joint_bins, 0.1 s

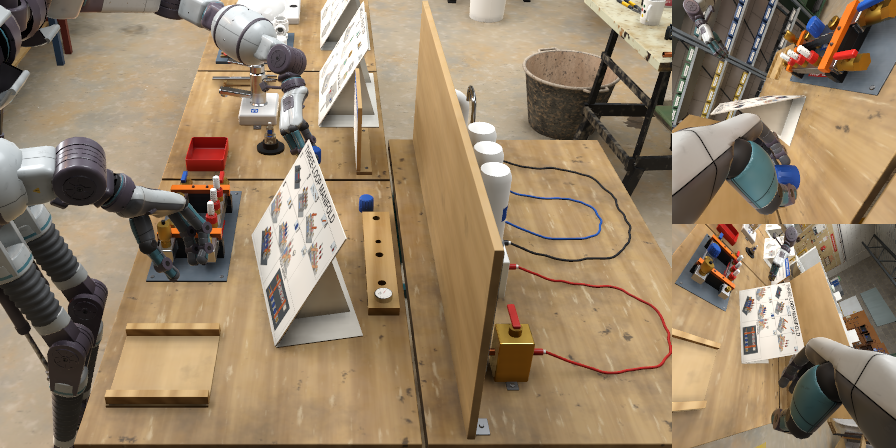R joints 107 108 -95 120 98 -47 -57, 490 -582 337, 38 -30 -88, 57 82 -3, 36, tips 21 30 153, 30 86 155, 5 87 155. L joints 75 55 -80 98 102 -42 -86, 701 185 128, 48 -10 -87, 23 97 2, 30, tips 22 -30 153, 30 -80 154, 6 -82 155. Torso joints 543. Base. Camera 731 -1712 1185, 2 83 -56, 100 -2 1

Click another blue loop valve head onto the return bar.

128 128 128 128 128 128 128 77 128 128 128 128 128 128 128 128 128 127 133 129 137 135 123 117 33 128 128 128 128 128 128 128 128 128 128 128 128 128
